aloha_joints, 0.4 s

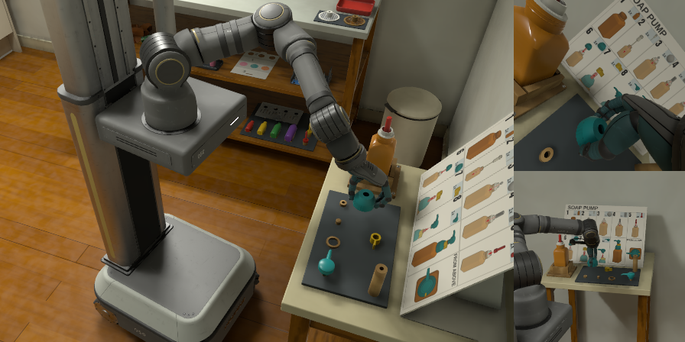R joints -49 74 -80 99 111 62 -72, 583 1 68, 0 -1 -100, 98 21 -1, 41, tips 12 9 105, 20 62 105, 6 62 105. Torso joints 529. Base. Camera 711 -759 812, -34 65 -68, 87 49 3
[-0.856, 1.299, -1.391, 1.731, 1.944, 1.077, -1.255, 0.50, 0.012, 0.009, 0.105, 0.020, 0.062, 0.105, 0.006, 0.062, 0.105, 0.529, 0.000, 0.000, 0.000]

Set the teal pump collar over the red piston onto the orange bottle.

[-0.783, 1.220, -1.441, 1.623, 1.867, 1.332, -1.483, 0.32, 0.013, 0.023, 0.104, 0.019, 0.055, 0.104, 0.006, 0.055, 0.104, 0.530, 0.000, 0.000, 0.000]
